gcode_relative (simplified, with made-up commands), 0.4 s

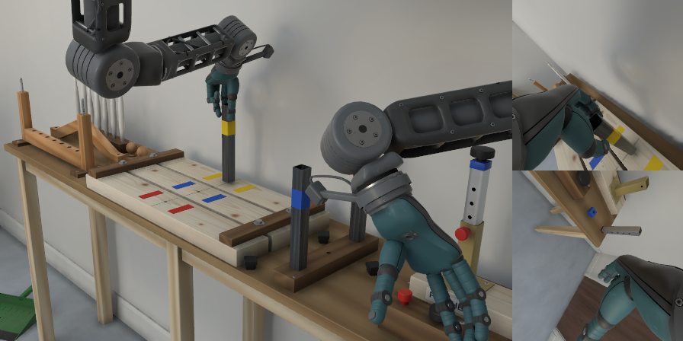R -235 -246 197, -76 -11 -64, 45 -79 -41, 96, tips 15 -12 123, 21 106 124, 4 106 125, -13 107 122. L 535 230 220, 0 -2 -100, -77 -64 1, 38, tips 15 -21 124, 24 -74 125, 6 -74 125, -10 -40 66. Base. Camera -816 -216 565, 91 25 -33, 27 -96 1

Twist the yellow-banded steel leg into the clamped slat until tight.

T2 G91 G1 X-1.9 Y-2.3 Z1.1 A0.4 B-0.5 C23.0 S18.2
T2 M100 (thumb) 0.1 -9.9 -1.0
T2 M100 (index) -0.7 9.6 -0.5
T2 M100 (middle) 0.0 8.9 -1.4
